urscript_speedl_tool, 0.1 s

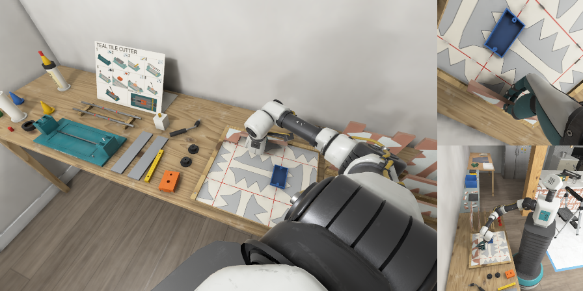R 185 637 561, 33 50 80, -18 87 -46, 5, tips 14 35 125, 24 54 126, 5 56 125, -10 43 56, -22 42 51. Base. Head -40 50. Camera 706, 0 77 64, 100 0 0

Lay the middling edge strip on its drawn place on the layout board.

speedl(in_tool([0.003, 0.026, 0.022, 0.00, 0.00, 0.00]), a=5)
rq_move(255)
set_thumb([0.000, 0.000, 0.000])
set_index([0.000, 0.000, 0.000])
set_middle([0.000, 0.000, 0.000])
set_ring([0.000, 0.000, 0.000])
set_little([0.000, 0.000, 0.000])
set_base([0.000, 0.000, 0.00])
set_head([0.00, 0.00])
